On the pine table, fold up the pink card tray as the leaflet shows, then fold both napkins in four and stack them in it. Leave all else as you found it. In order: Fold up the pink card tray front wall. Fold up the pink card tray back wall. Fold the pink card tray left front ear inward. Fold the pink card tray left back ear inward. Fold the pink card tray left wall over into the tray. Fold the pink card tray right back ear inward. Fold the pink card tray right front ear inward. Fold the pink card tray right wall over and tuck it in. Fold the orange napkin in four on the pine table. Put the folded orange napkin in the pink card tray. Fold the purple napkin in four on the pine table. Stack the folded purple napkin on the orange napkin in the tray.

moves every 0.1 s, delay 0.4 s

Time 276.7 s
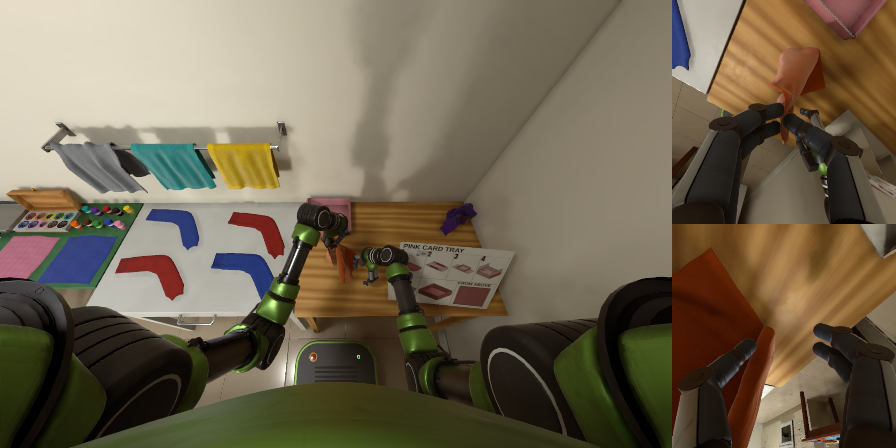C557 R525731338478596485556500417061t500460645i512539646m488538647e554657247 L499689351500600500587500550000t500508642i512492644m488491645e452655265 E500557

Rt500510498i500492499m500492499
Rt500496501i500502500m500502500
R497503498t500501500i500499500m500499500
R491509497t500497502m500501501
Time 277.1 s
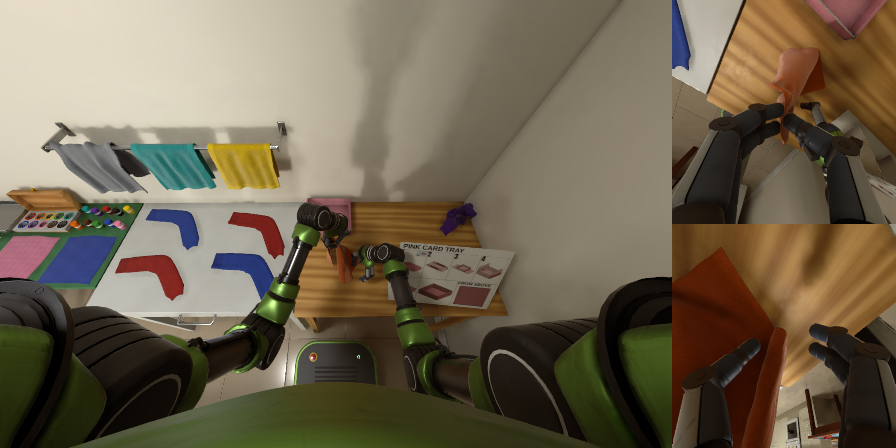C557 R524732340477596485554500416049t500467645i512534646m488533646e554657249 L499689351500600500587500550000t500508642i512492644m488491645e452655265 E500557

R486514495t500502500m500499500
R482517494t500508498i500494499m500493499
R483516493t500504500i500496501m500496500
R485511494t500502500i500499500m500498500
R488507495t500506499i500495499m500495499
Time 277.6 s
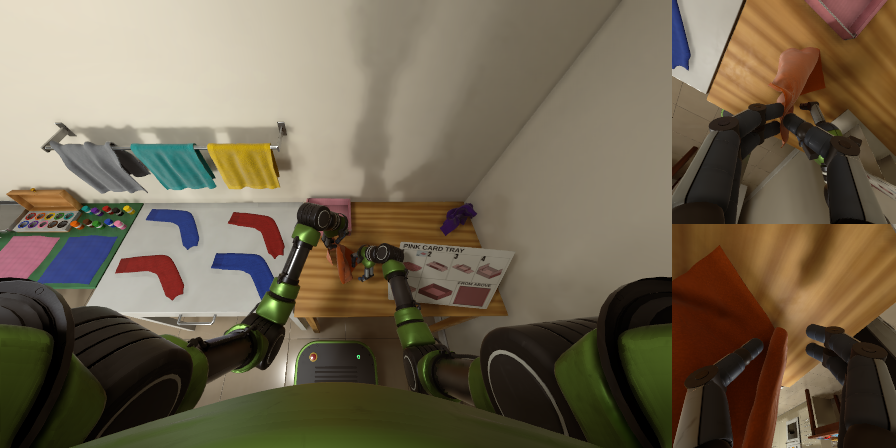C557 R522734339477596485554500416047t500468645i512532646m488532646e554657250 L499689351500600500587500550000t500508642i512492644m488491645e452655265 E500557

R491504495t500501500i500499500m500499500
R492504495t500506499i500495499m500495499
R492504494t500499501i500499501m500499501
R493503495t500503500i500497500m500498500
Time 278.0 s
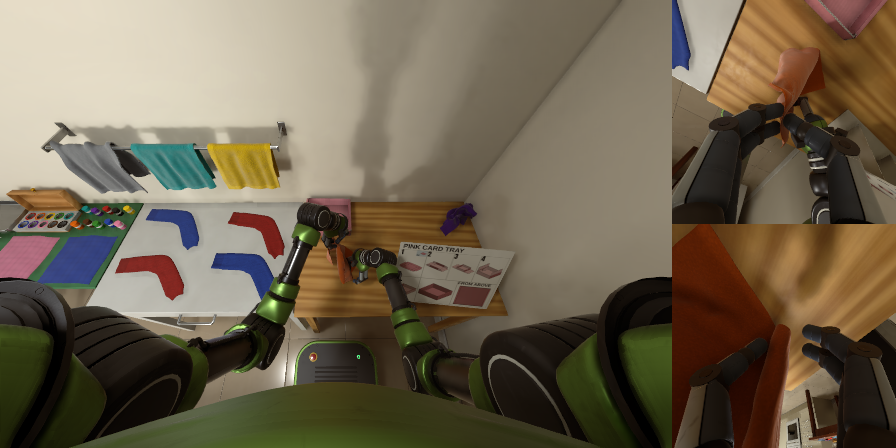C557 R517738337477596485554500416038t500472645i512528646m488528646e554657250 L499689351500600500587500550000t500508642i512492644m488491645e452655265 E500557

R495502497t500510498i500492499m500493499
Rt500498501i500500501m500500501
hold
Rt500498502i500501501m500501501
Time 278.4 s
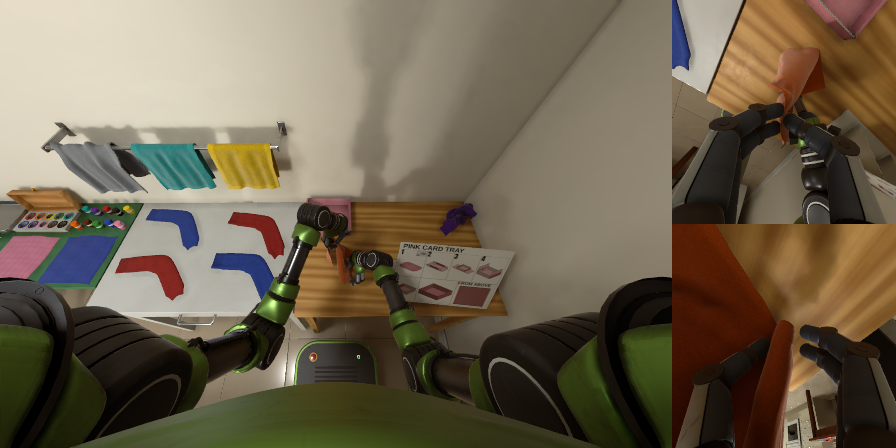C557 R515740336477596485554500416031t500476644i512525646m488524646e554657250 L499689351500600500587500550000t500508642i512492644m488491645e452655265 E500557

Rt500505499i500497499m500497499
Rt500505500i500495500m500495500
Rt500502499i500497499m500497499
Rt500508497i500493498m500493498
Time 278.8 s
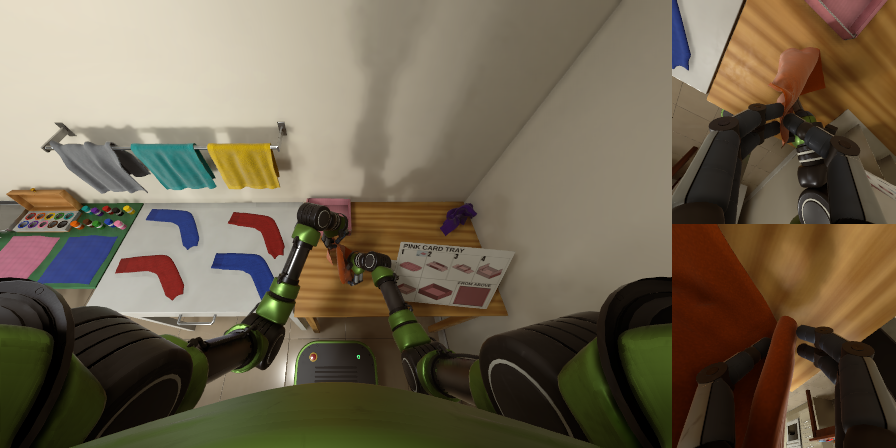C557 R514740336477596485554500416030t500476645i512523647m488523647e554657250 L499689351500600500587500550000t500508642i512492644m488491645e452655265 E500557

Rt500501500i500499500m500499500
Rt500506498i500495499m500495499
Rt500511496i500491497m500491497
Rt500518492i500486495m500486495
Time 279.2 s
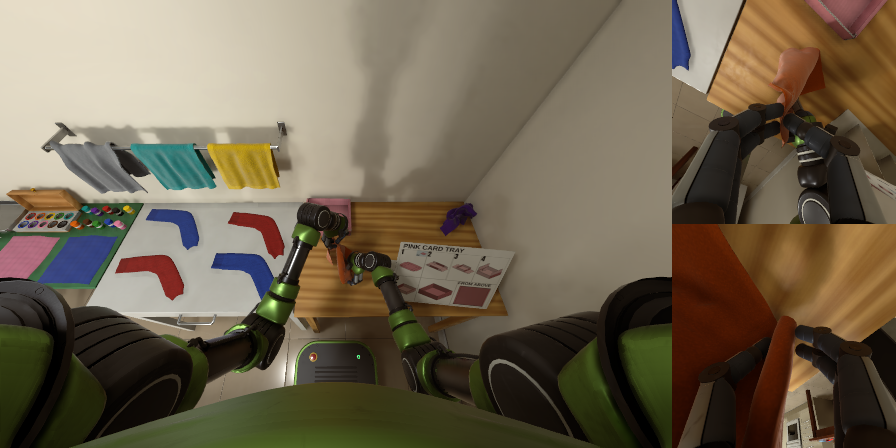C557 R514740336477596485554500416021t500481645i512519646m488519646e554657250 L499689351500600500587500550000t500508642i512492644m488491645e452655265 E500557

Ri500488496m500488496
Rt500509496i500491497m500491497
Rt500508497
hold
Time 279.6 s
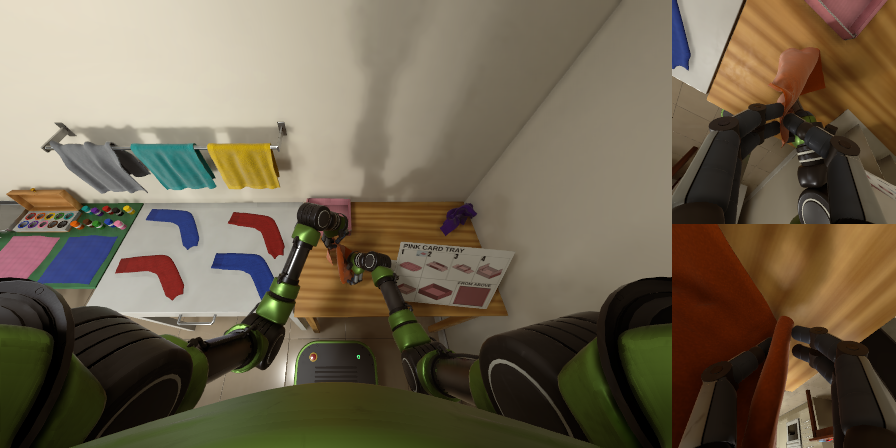C557 R514740336477596485554500416004t500490642i512512644m488512644e554657250 L499689351500600500587500550000t500508642i512492644m488491645e452655265 E500557

Ri500492497m500492497
Rt500509496i500491497
hold
Rm500491497
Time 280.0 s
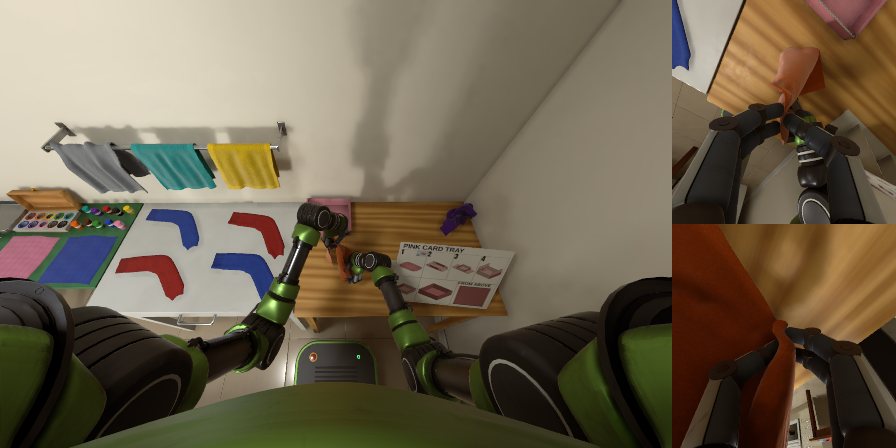C557 R514740336477596485554500416000t500496640i512508643m488507643e554657250 L499689351500600500587500550000t500508642i512492644m488491645e452655265 E500557

Rt500510496
Ri500491497
Ri500490496m500490496
Rt500511495i500489496
hold
R500499499
R501497497501499500500t500512494i500489495m500489495 L498499497
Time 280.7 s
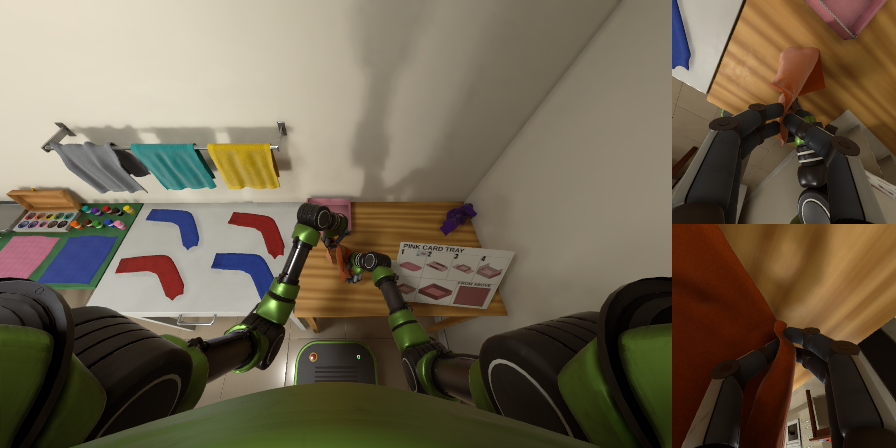C557 R514740336477596485554500416000t500496641i512508644m488507644e554657250 L499689351500600500587500550000t500508642i512492644m488491645e452655265 E500557

R502495495501499499500 L496498495
R504492493502498498500 L493497492501499500500
R505490492502498498500i500488495 L492497490
R506488492503498497500 L490497489501499501500
R507487492503497497500 L490497488501499501500
R507486491503497497500 L489497488501499501500
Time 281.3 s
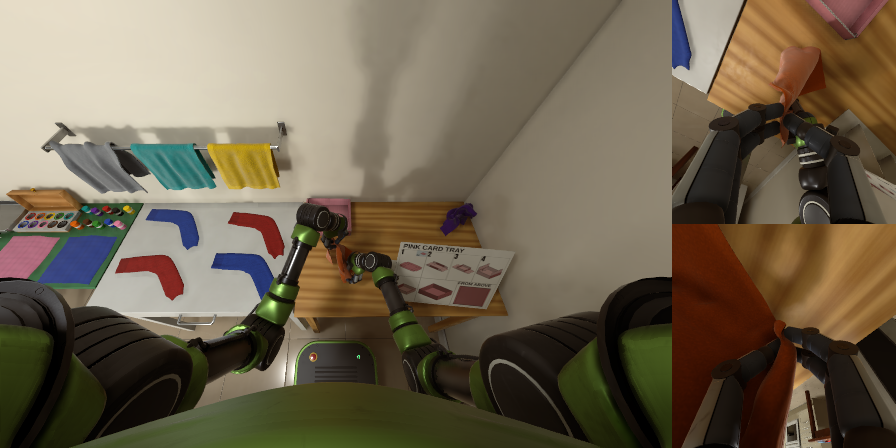C557 R514739335478596486555500416000t500496641i512508644m488507644e554657248 L498688350500600500587500550000t500508642i512492644m488491645e451655264 E500557

R508484491503497497500 L488496487502499501500
R509482491503497496500 L487496486
R510480490503496496500 L487496486502499501500
R510477491503496496500 L486496485501498501500
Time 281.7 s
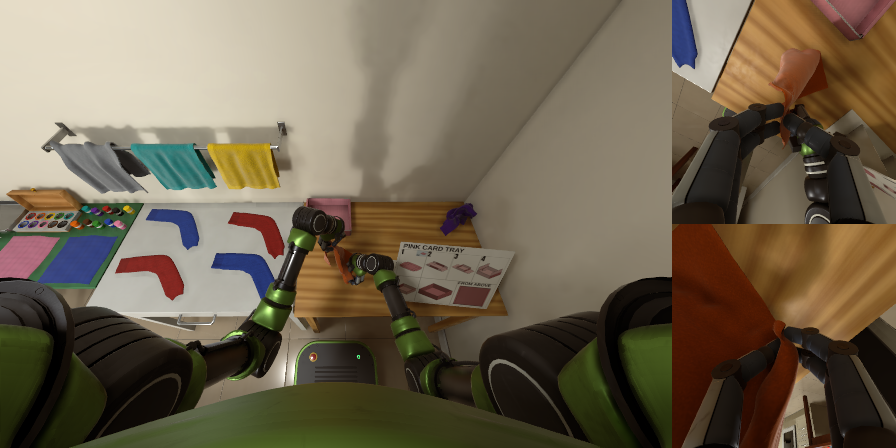C557 R517735333481598488557501418000t500496641i512508645m488507644e555657244 L495688347499600502586500551000t500508642i512492644m488491645e450656260 E500557

R511476490503496496500 L486496485501498502500
R511473491504496496500 L486496484
R511472491504496495500 L486496484502499501500
R510470492504496495500 L485496483502499501500
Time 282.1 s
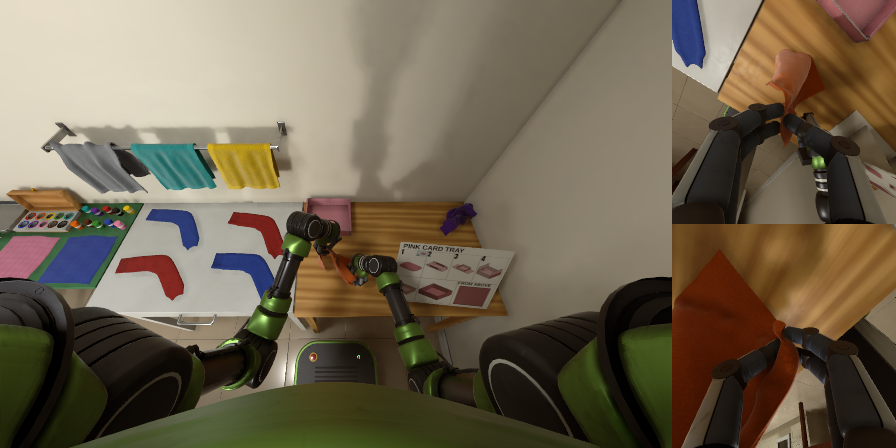C557 R520730330486599491561501420000t500496641i512508645m488507644e556657238 L491687343498600503586500552000t500508642i512492644m488491645e448657255 E500557

R510469491504496495500 L485496483502498501500
R508467491504496496500 L485496483
R507466492504496496500 L485495484501498501500
R505465493504496496500 L485495484502499502500
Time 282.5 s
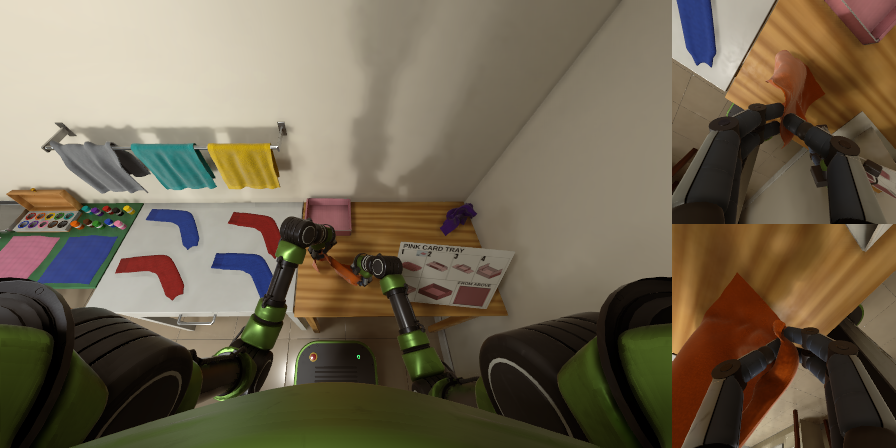C557 R523721328491599495564502423000t500496641i512508645m488507644e557656233 L487685338497600505585500553000t500508642i512492644m488491645e445657249 E500557

R504465493503496495500 L485496484502499502500
R503465493503496495500 L485496484502499502500
R501465493503496495500 L486496484502498501500
R499466493504496496500 L486496484
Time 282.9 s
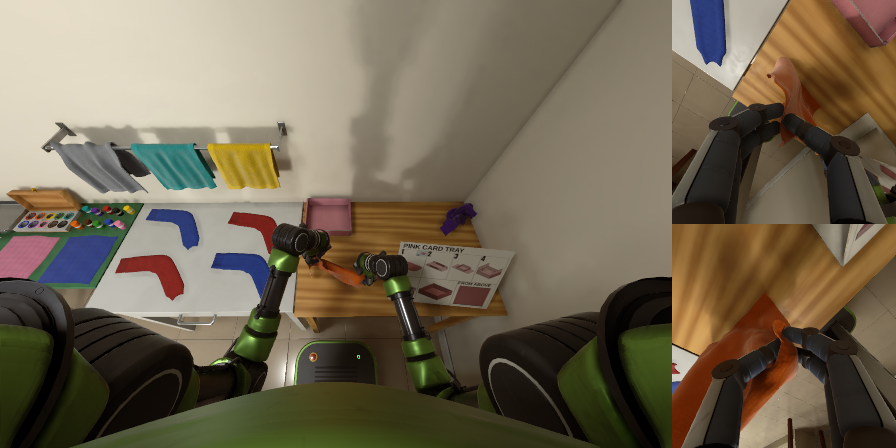C557 R526710326495600499567502426000t500496641i512508645m488507644e558655229 L482684334496600506584500555000t500508642i512492644m488491645e443657243 E500557

R498468492504496496500 L487496484501498501500
R500470492503496496500 L490496485501499501500
R503471493503497496500 L494496485501499501500
R505473494503497497500 L497496487502499501500
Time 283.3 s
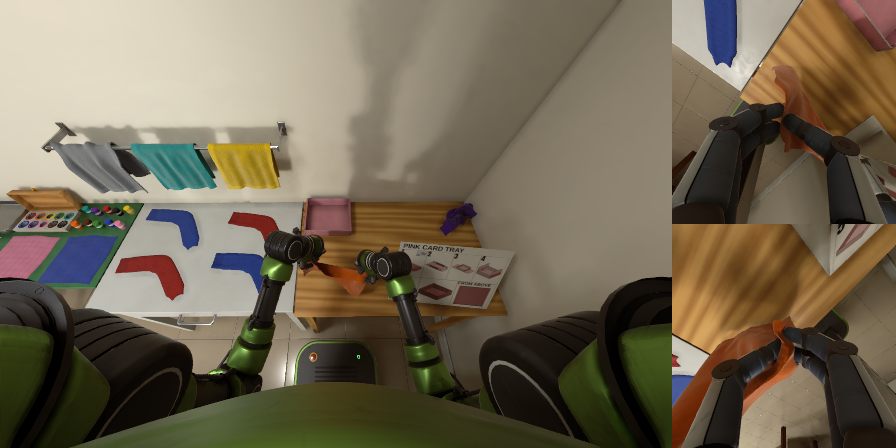C557 R527699324501600503571501429000t500496641i512508645m488507644e559655227 L477683329494599508583500556000t500508642i512492644m488491645e441657237 E500557

R505475494503497497500 L499497487
R504478494503497497500 L500497488501499501500
R504480494502497497500 L500497489501499501500
R503482494502498497500 L500498490
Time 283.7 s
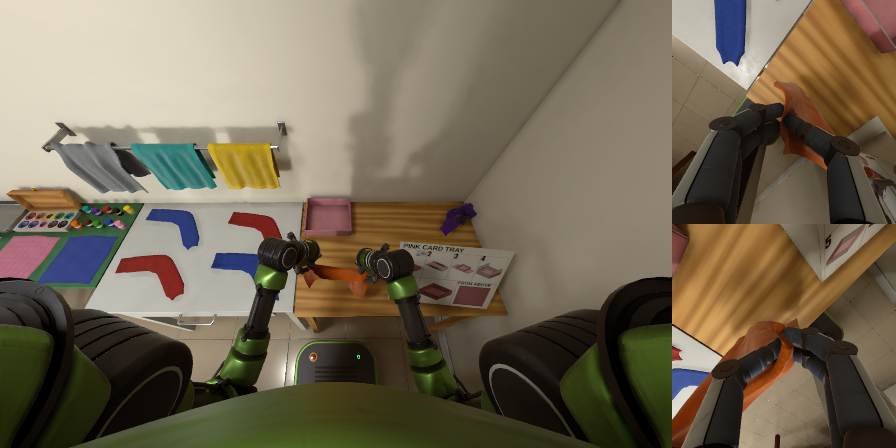C557 R527690322505600506573501432000t500496641i512508645m488507644e561655226 L475682325493599510582500557000t500508642i512492644m488491645e440656232 E500557

R503484495502498498500 L499498491501499501500i500510496
R502489496
L500499496
R501497498 L500499498
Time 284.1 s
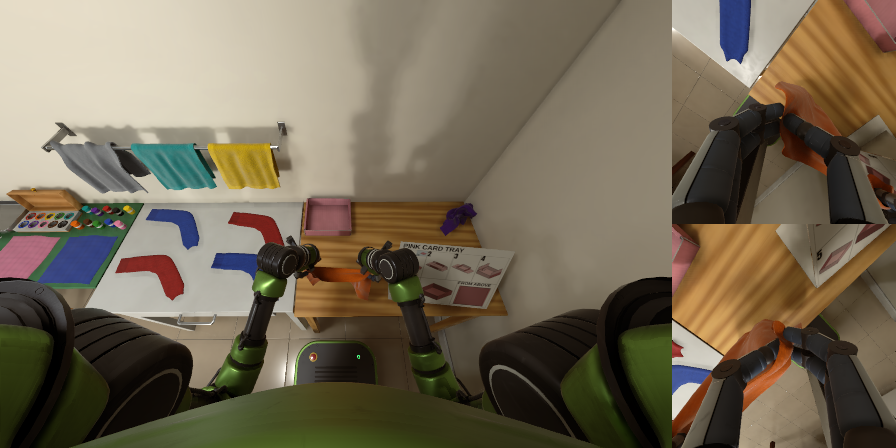C557 R528684321507599509575500434000t500496642i512507645m488507644e561655225 L475681322492599511582500558000t500508642i512492644m488491645e438655229 E500557

hold
hold
hold
hold
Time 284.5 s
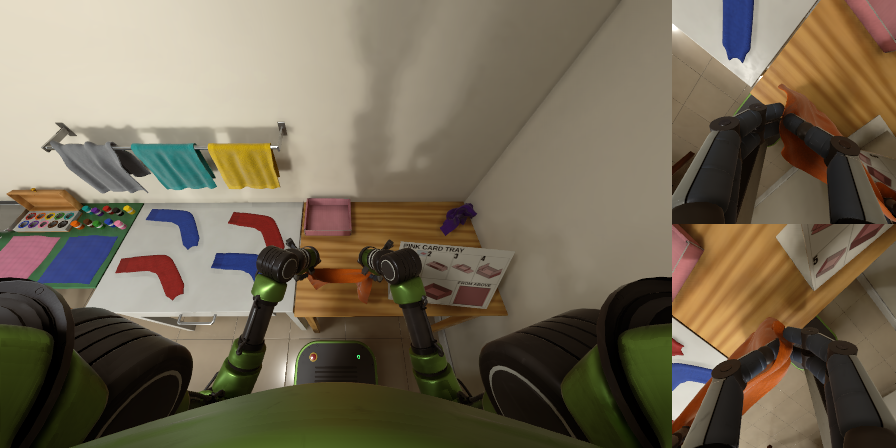C557 R529681320509599511576500435000t500496642i512507644m488507644e561654225 L475681320492599511581500558000t500508642i512492644m488491645e437655228 E500557

hold
hold
hold
hold
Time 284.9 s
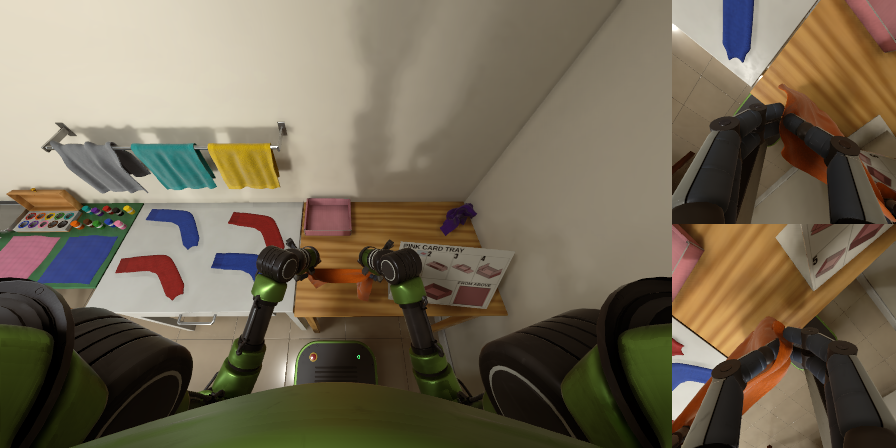C557 R529681320509599511576500435000t500496642i512507644m488507644e561654224 L475681320492599511581500558000t500508642i512493644m488491645e437655227 E500557

hold
hold
hold
hold
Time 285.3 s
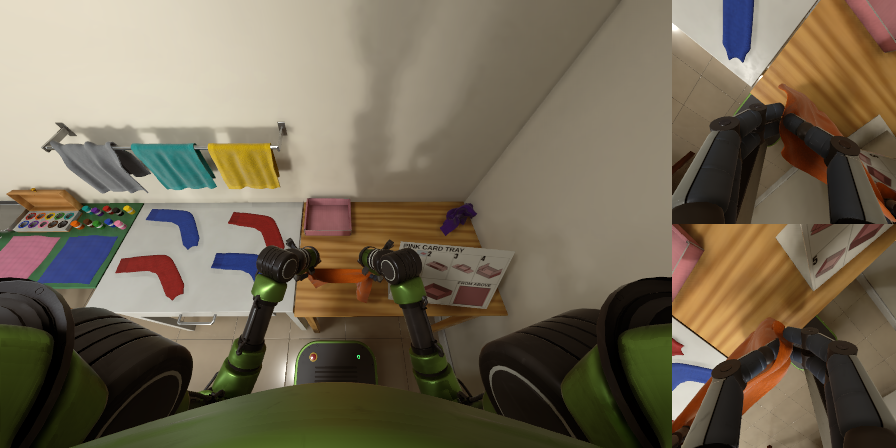C557 R529681320509599511576500435000t500496642i512507644m488507644e561654224 L475681320492599511581500558000t500508642i512493644m488491645e437655227 E500557

hold
hold
hold
hold
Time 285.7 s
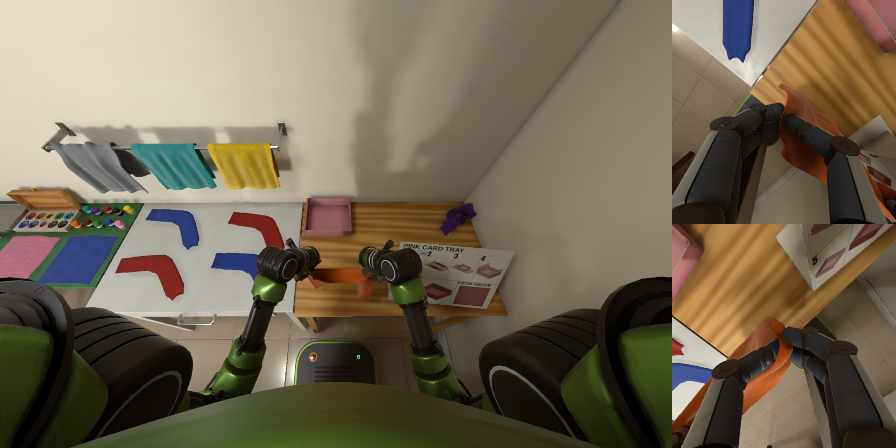C557 R529681320509599511576500435000t500496642i512507644m488507644e561654224 L475681320492599511581500558000t500508642i512493644m488491645e437655227 E500557

hold
hold
hold
hold
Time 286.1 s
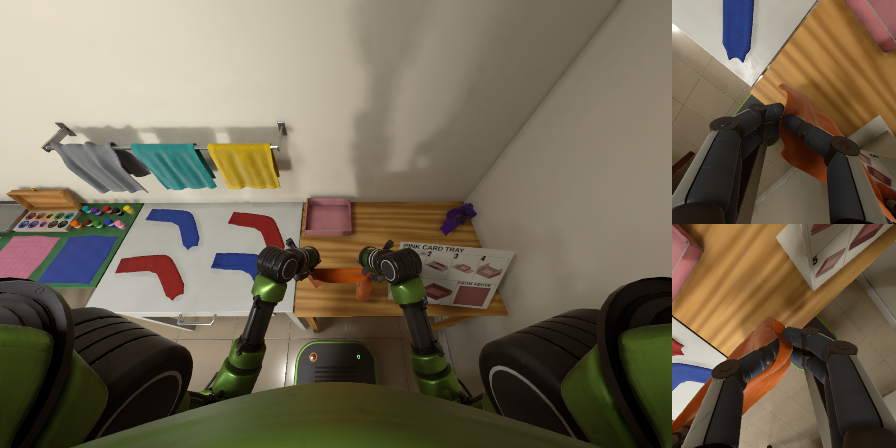C557 R529681320509599511576500435000t500496642i512507644m488507644e561654224 L475681320492599511581500558000t500508642i512493644m488491645e437655227 E500557

hold
hold
hold
R500500499 L499500498
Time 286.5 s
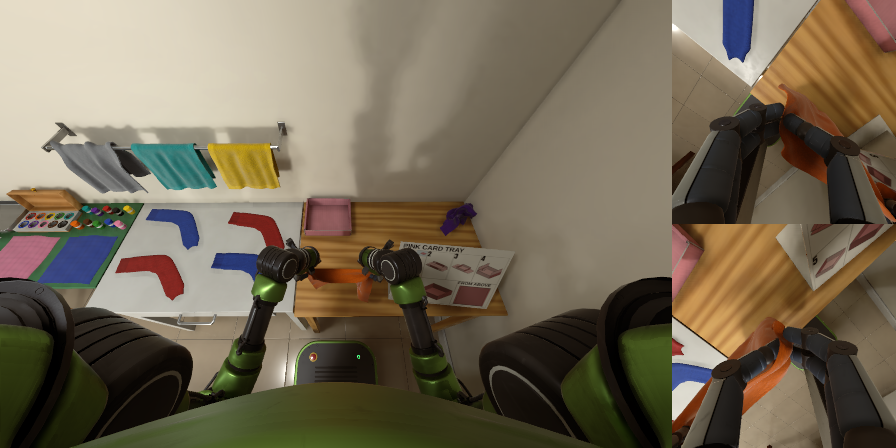C557 R529681320509599511576500435000t500496642i512507644m488507644e561654224 L475681320492599511581500558000t500508642i512493644m488491645e437655227 E500557

R500500494 L498500494
R499500488 L496500489
R499501483 L494501484
R499501480 L493501481
R499502479m500489495 L493502478
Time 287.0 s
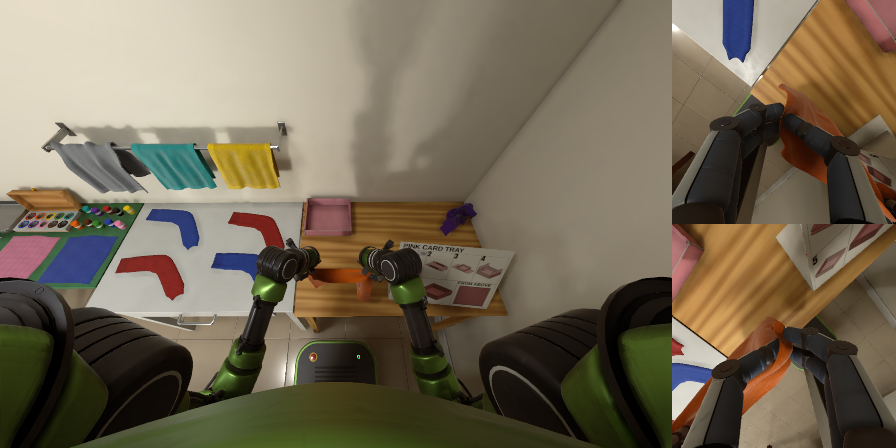C557 R529681320509599511576500435000t500496642i512507644m488507644e562654224 L475681320492599511581500558000t500508642i512493644m488491645e437655227 E500557

R499503478 L493503478
R499504477 L492504478
R500505477 L492506478
R500506477m500489495 L493506478
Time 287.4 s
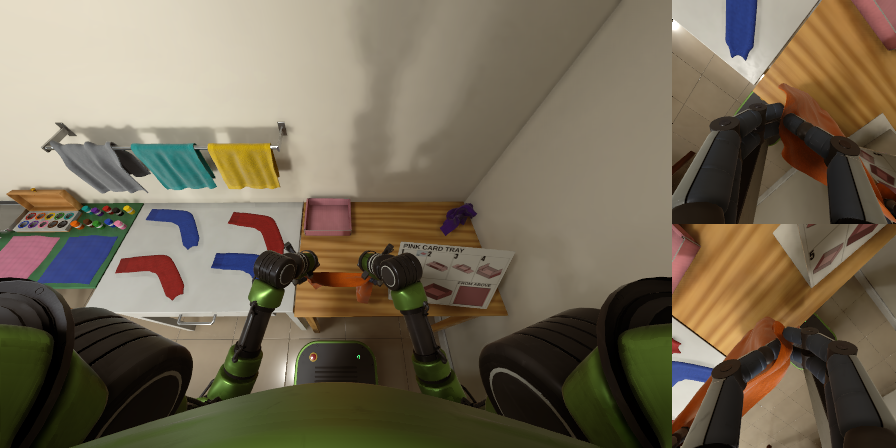C557 R528681315509599511576500435000t500496642i512507644m488507644e564653219 L473681315492599511581500558000t500508642i512492644m488491645e435653221 E500557

R500507477 L494507478
R501509477 L495509477
R501511477m500489495 L496511477
R502515477 L497515477
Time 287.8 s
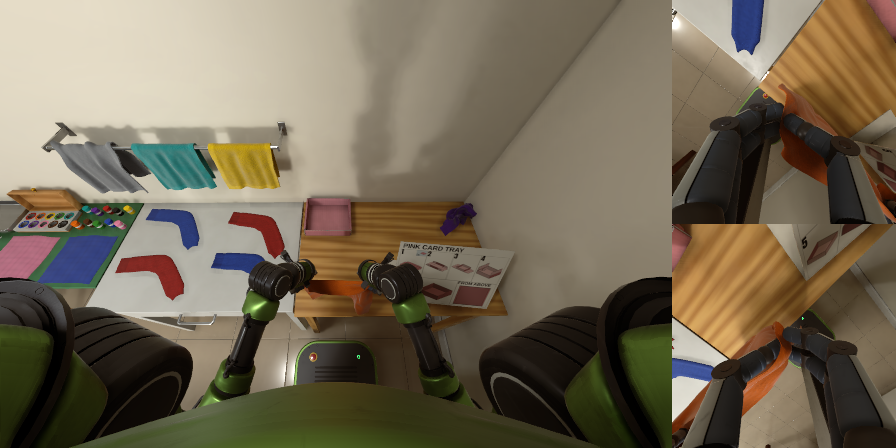C557 R528682308509599511576500435000t500495642i512507644m488507645e569650213 L472682309492599511581500558000t500508643i512492644m488491645e432651214 E500557

R502519477 L497519477
R502523478t500514493 L497524478
R502527481 L497527480
R502529487 L498530486
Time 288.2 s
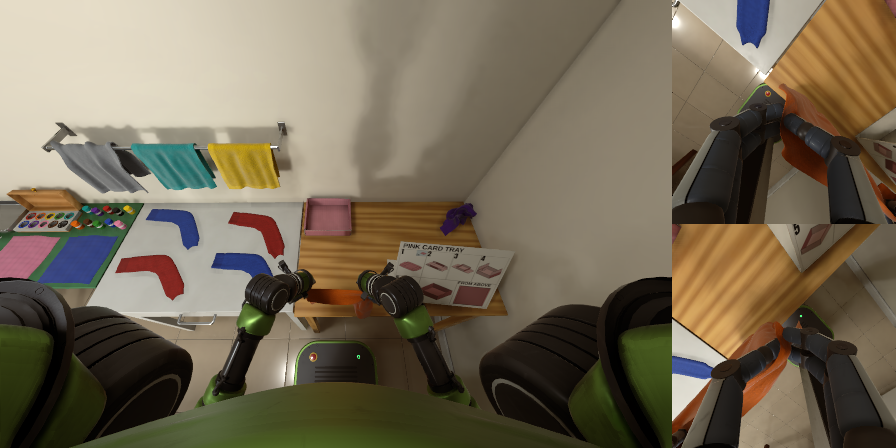C557 R527685301509599511576500435000t500495642i512507644m488506645e575646208 L471685302492599511581500558000t500508643i512492644m488492645e427647207 E500557

R501531494499499501500 L498531493499500500500i500511495
R502533500498500501500 L498533500498500499500
R502533505497500502500 L498534505
R502529510 L498530511498500499500
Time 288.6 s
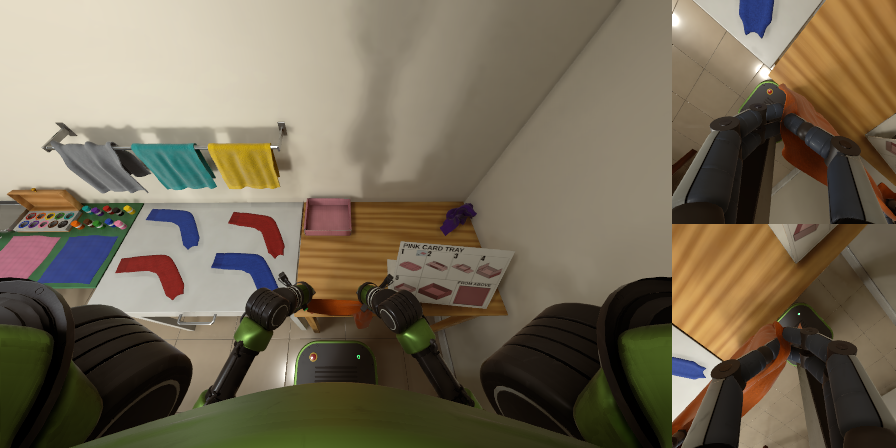C557 R527691296509599511576500435000t500495642i512507644m488506645e580643205 L471691296492599511581500558000t500508643i512492644m488492644e422643203 E500557

R502524515498500502500 L498526515498500499500
R502519522498500502500 L497520522498500499500
R502515528498500502500 L497516528498500499500
R502513533498500502500 L497513533498500499500
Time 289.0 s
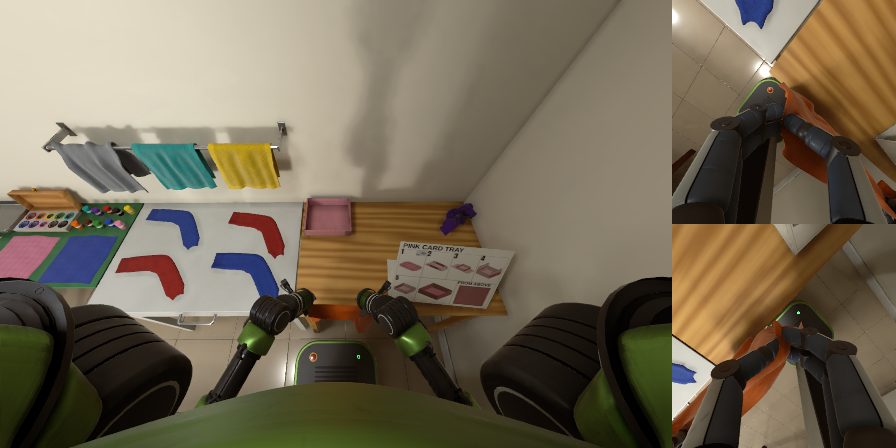C557 R527702295508599509576500435000t500495642i512507644m488506645e578644204 L471702295493599510581500558000t500509643i512493644m488492645e423643203 E500557

R502511536 L498512536498500499500
R502511536499499502500 L498511536498500499500
R502510535499499502500 L498511535
R502510534 L498511534498500499500
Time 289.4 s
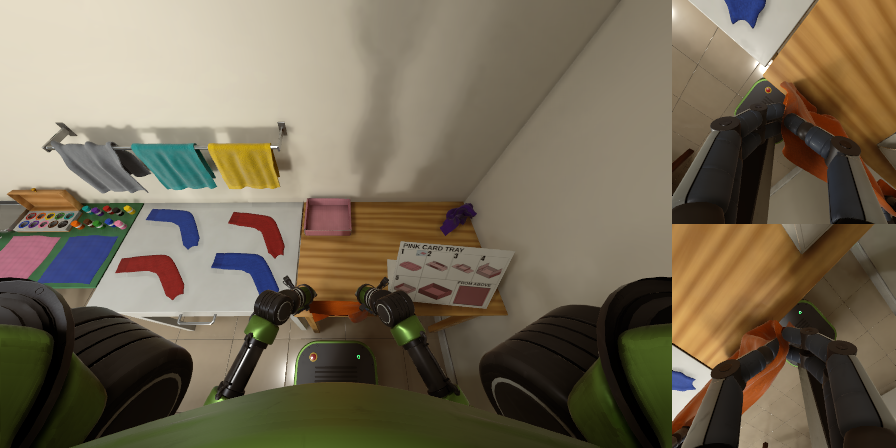C557 R527708302506600507576500435000t500495642i512507644m488506645e570648209 L471708302495600508581500558000t500509643i512493644m488492645e431648208 E500557

R502510533499500501500 L498511534
R502510533499500501500 L497510534
R502510533498500501500 L497510533499500500500
R502509533 L497510533499500500500
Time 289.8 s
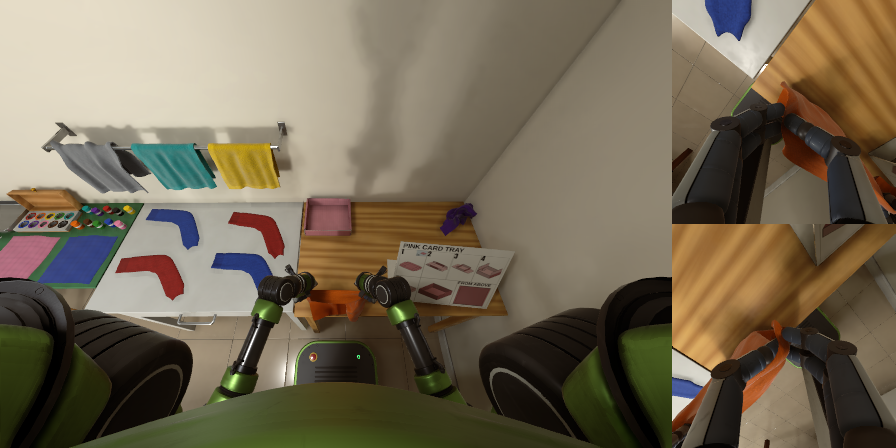C557 R528712313504600505576500435000t500495642i512507644m488506645e563652217 L471711313496600505581500558000t500509643i512493644m488492645e437652217 E500557

R502510532499500502500 L498510532
R502510531499500502500 L498511531499500499500
R502510531 L498511531
R502510530499500501500 L498511530499500499500
